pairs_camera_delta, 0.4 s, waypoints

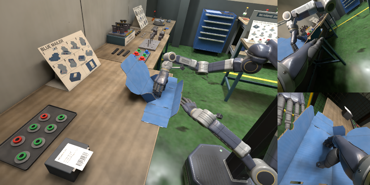R 156 -3 1037, -4 81 58, -46 50 -73, 72, tips 15 3 125, 21 91 126, 4 90 125, -12 91 122, -27 92 108. L 298 135 939, -10 53 84, 5 85 -53, 30, tips 55 -104 74, 27 -143 97, 4 -153 102, -17 -142 101, -38 -119 90. Base. Camera 1481, 8 -79 -61

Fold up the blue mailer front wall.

R: position x=+0 y=+15 z=+12 rotation rx=+0.4 ry=+0.1 rz=-1.7 grip=+6 thumb thumb_x=+1 thumb_y=+0 thumb_z=+0 index index_x=+0 index_y=-1 index_z=+0 middle middle_x=-1 middle_y=+12 middle_z=+1 ring ring_x=+0 ring_y=+0 ring_z=+0 little little_x=-1 little_y=+0 little_z=+0 | L: position x=-58 y=-36 z=-2 rotation rx=-6.3 ry=+2.7 rz=+2.1 grip=+1 thumb thumb_x=+0 thumb_y=+0 thumb_z=+0 middle middle_x=+0 middle_y=+0 middle_z=-1 ring ring_x=+0 ring_y=-3 ring_z=-4 little little_x=-3 little_y=-5 little_z=-6 | base forward=+0 left=+0 turn_left=+0.0
